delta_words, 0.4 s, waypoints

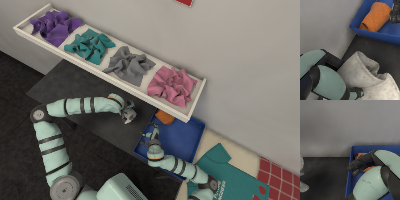R 82 871 264, -54 66 51, 69 0 73, 59, tips 13 5 105, 17 76 105, 3 75 105. L -25 849 352, -10 99 -9, -70 -14 -70, 13, tips 13 -26 105, 18 -51 105, 4 -53 105. Base. Camera 1776, 10 89 45, 99 -12 0

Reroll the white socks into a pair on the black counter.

R left 26 down 4 away 15 tipaway 5 cw 2 tipleft 5 close 4t500503500i500497500m500498500 L right 0 tipaway 0 close 13t500494498i500504499m500501500 B500500500
